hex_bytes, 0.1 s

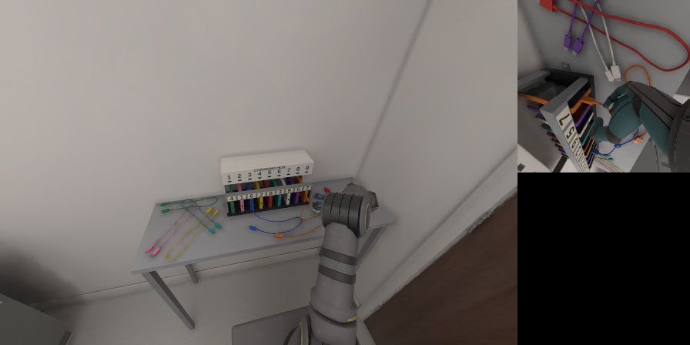R 242 559 556, -83 2 55, 1 100 -1, 13, tips 14 21 90, 14 57 92, 5 37 62. Base. Camera 1504, 0 59 81, 100 0 0

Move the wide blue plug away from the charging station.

7AC7A684378673B73CD43800800800800800800800800800800800800
